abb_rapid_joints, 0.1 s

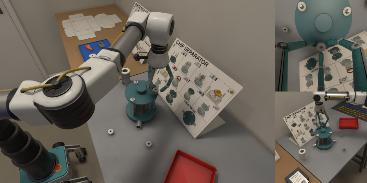R joints 96 31 -89 73 93 -95 10, 706 -209 172, 0 0 -100, 84 54 0, 40, tips 0 -27 200, 23 13 200, -23 13 200. Torso joints 374. Base. Camera 421 -658 705, 28 64 -72, 91 -41 -1
MoveAbsJ [96.5,30.7,-88.6,73.0,92.5,-95.1,9.7], vmax, fine, tool0;
g_MoveTo 40.2;
Set_thumb [0.0,-26.7,199.8];
Set_index [23.2,13.3,199.9];
Set_middle [-22.6,12.9,199.7];
Set_torso [373.6];
Set_base [0.0,0.0,0.0];

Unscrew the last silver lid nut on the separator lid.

MoveAbsJ [97.6,30.5,-89.7,72.5,93.7,-94.8,50.4], vmax, fine, tool0;
g_MoveTo 39.8;
Set_thumb [0.0,-26.8,199.7];
Set_index [23.0,13.3,200.0];
Set_middle [-22.5,12.8,199.8];
Set_torso [370.1];
Set_base [0.0,0.1,0.0];
